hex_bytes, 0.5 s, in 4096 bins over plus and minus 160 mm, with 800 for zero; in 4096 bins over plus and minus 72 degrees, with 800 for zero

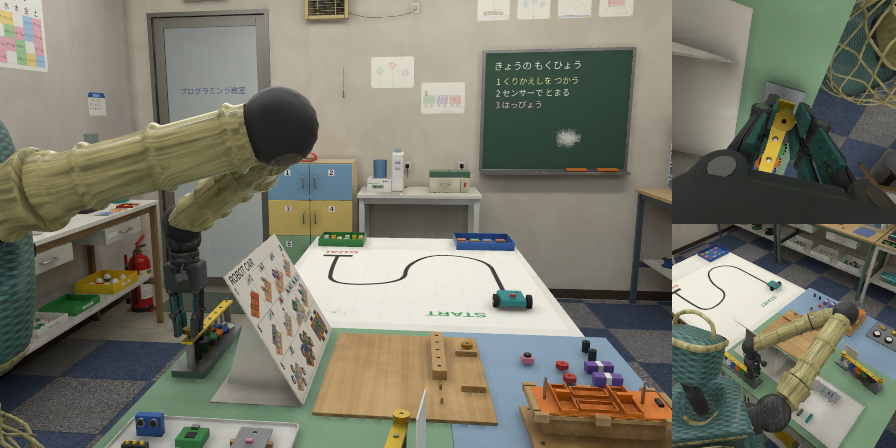R -331 455 1224, 0 100 0, -99 0 13, 24. Base. Camera 1309, 0 18 98, 100 1 0

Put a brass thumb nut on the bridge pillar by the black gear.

7F97FB7F0800800800FFF800800800
